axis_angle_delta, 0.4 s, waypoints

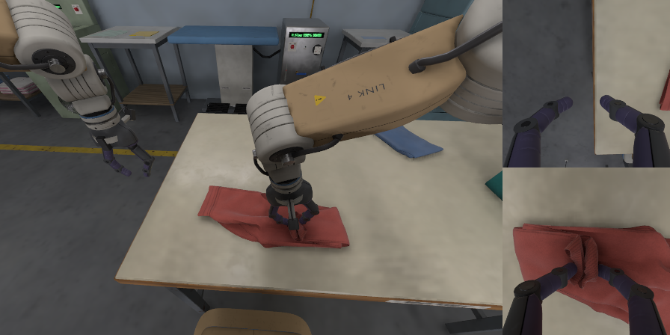R 353 -86 35, 0 -25 -97, 0 97 -25, 22, tips 0 -20 146, 0 19 146. L 434 325 95, 0 0 -100, 0 -100 0, 34, tips 0 26 146, 0 -25 147. Base. Camera 116 7 454, 70 4 -71, 6 -100 0

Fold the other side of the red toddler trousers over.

right position: 0.0 1.3 -0.1; rotation: 1.00 0.04 0.01 4.2; gripper: 2.6; thumb: 0.0 -0.2 0.0; index: 0.0 -0.1 0.0
left position: 0.0 0.0 0.0; rotation: -0.08 -0.20 0.98 0.8; gripper: 3.4; thumb: 0.0 0.0 0.0; index: 0.0 0.0 0.0
base: 0.0 0.0 0.0
